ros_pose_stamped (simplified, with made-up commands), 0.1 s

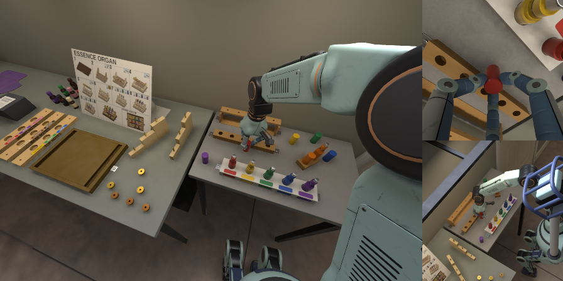R 441 136 72, -1 0 -100, -5 100 0, 20, tips 0 -18 146, 17 10 146, -15 9 146. Base. Camera 49 222 594, 58 10 -81, 16 -99 0
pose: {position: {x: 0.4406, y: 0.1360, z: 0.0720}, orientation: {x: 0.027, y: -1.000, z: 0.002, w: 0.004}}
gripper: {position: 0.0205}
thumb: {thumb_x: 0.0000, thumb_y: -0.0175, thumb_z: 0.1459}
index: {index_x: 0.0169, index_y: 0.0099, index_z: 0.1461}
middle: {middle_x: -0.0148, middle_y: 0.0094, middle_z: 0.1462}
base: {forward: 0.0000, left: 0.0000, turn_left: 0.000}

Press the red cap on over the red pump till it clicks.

pose: {position: {x: 0.4260, y: 0.1435, z: 0.1107}, orientation: {x: 0.027, y: -1.000, z: 0.002, w: 0.004}}
gripper: {position: 0.0057}
thumb: {thumb_x: 0.0000, thumb_y: 0.0018, thumb_z: 0.1352}
index: {index_x: -0.0079, index_y: -0.0046, index_z: 0.1300}
middle: {middle_x: 0.0102, middle_y: -0.0067, middle_z: 0.1291}
base: {forward: -0.0001, left: 0.0001, turn_left: 0.000}
